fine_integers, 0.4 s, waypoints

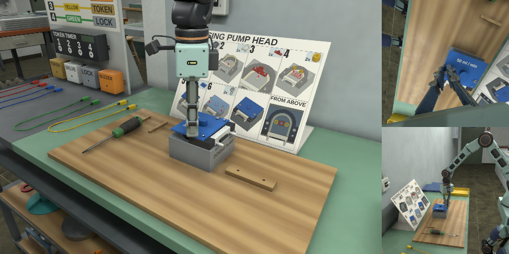R 511 -66 917, 1 0 -100, 82 58 0, 10. Base. Camera 65 -375 1191, 73 51 -45, 57 -82 0
51065,-6648,91714,14415,27820,-20,1003,0,0,0

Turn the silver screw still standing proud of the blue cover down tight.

51783,-6525,91608,25531,18223,21,0,-6,17,1
